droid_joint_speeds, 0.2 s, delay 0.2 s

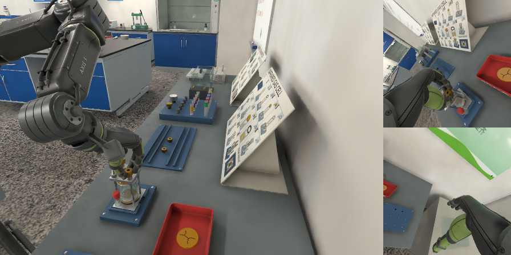R joints 117 37 -76 95 83 -98 56, 501 -150 423, 0 0 -100, 100 0 0, 96, tips 15 -12 123, 21 106 124, 4 106 125, -13 107 122, -28 104 102. L joints 110 25 -125 94 88 -101 143, 486 241 135, -10 10 -99, -11 -99 -9, 10, tips 14 -34 124, 23 -59 125, 6 -60 125, -10 -43 56, -22 -42 51. Torso joints 449. Base. Camera 787 -55 467, -38 79 -48, 90 44 1

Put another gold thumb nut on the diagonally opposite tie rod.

[0.00, 0.00, 0.00, 0.00, 0.00, 0.00, 0.00, 0.00, 0.000, 0.000, 0.000, 0.000, 0.000, 0.000, 0.000, 0.000, 0.000, 0.000, 0.000, 0.000, 0.000, 0.000, 0.000, -0.06, 0.94, 0.17, 0.88, -1.38, 0.79, -1.64, 1.00, 0.000, 0.000, 0.000, 0.000, 0.000, 0.000, 0.000, 0.000, 0.000, 0.000, 0.000, 0.000, 0.000, 0.000, 0.000, 0.000, 0.000, 0.000, 0.00]
